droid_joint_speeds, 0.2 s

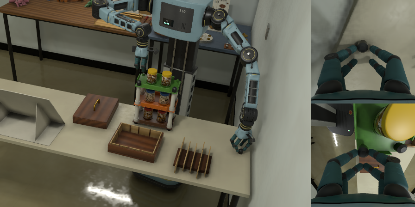R joints 88 37 -96 121 85 -85 70, 368 -80 307, 0 0 -100, 97 24 0, 19, tips 18 -17 130, 19 18 131, -19 7 127, -19 -7 127. L joints 47 59 -94 46 -74 46 -65, 397 549 27, 0 -1 -100, 69 -73 1, 27, tips 19 22 131, 19 -22 132, -19 -22 131, -19 23 131. Torso joints 861. Base. Camera 1929 625 1247, -77 -29 -56, -41 91 9

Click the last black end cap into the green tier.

[0.00, -0.01, 0.00, -0.01, 0.00, 0.00, 0.00, 0.96, 0.000, 0.000, 0.000, 0.000, 0.000, 0.000, 0.000, 0.000, 0.000, 0.000, 0.000, 0.000, -0.03, -0.05, 0.02, -0.07, 0.03, -0.01, -0.04, 0.94, 0.000, 0.022, -0.005, 0.000, -0.014, -0.009, 0.000, -0.017, -0.005, 0.000, 0.019, -0.005, 0.000, 0.000, 0.000, 0.00]
